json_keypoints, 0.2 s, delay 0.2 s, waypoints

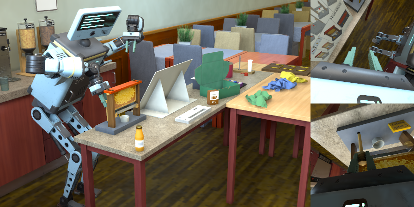R 470 -315 135, 46 -8 -88, 18 98 0, 21. L 364 189 340, 6 -41 -91, -99 -17 1, 38. Base. Camera 1534 -2083 791, -38 87 -31, 92 40 -1
{"right": {"points": [414.3, -305.4, 240.7, 466.1, -335.2, 134.7, 473.4, -294.9, 134.8]}, "left": {"points": [356.1, 239.0, 448.9, 335.2, 184.4, 340.1, 392.4, 194.3, 339.7]}, "base": [0.0, 0.0, 0.000]}

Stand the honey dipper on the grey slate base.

{"right": {"points": [414.4, -306.1, 231.1, 467.1, -334.4, 125.4, 473.7, -297.4, 125.5]}, "left": {"points": [356.2, 239.2, 448.3, 334.8, 183.6, 340.2, 392.0, 193.3, 339.4]}}
